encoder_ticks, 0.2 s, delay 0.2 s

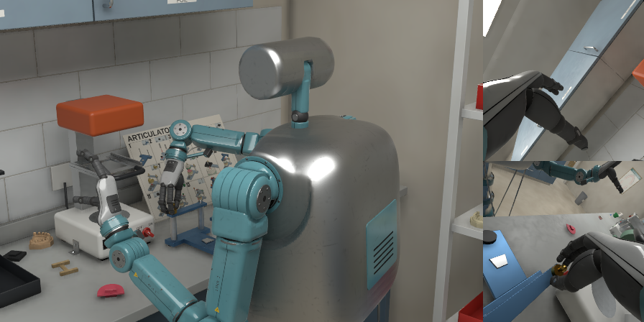R joints 72 28 -56 58 97 -89 -76, 542 -180 1021, 0 0 -100, -18 98 0, 29, tips 15 25 125, 24 69 125, 6 69 125. L joints 4 7 -2 119 2 21 -1, 497 217 1236, 97 -6 22, 23 8 -97, 96, tips 15 12 123, 21 -106 124, 4 -106 125. Torso joints 384. Base. Camera -610 1304 1735, 50 -81 -29, -85 -52 -1
2862,2368,1414,2711,3152,1035,1184,29,15,25,125,24,69,125,6,69,125,2097,2124,2025,3403,2073,2288,2036,96,15,12,123,21,-106,124,4,-106,125,384,0,0,2048

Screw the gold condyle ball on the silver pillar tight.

2861,2369,1414,2712,3150,1036,1186,20,15,31,125,24,65,126,6,64,125,2097,2125,2025,3403,2073,2288,2037,96,15,12,123,21,-106,124,4,-106,125,384,0,0,2048
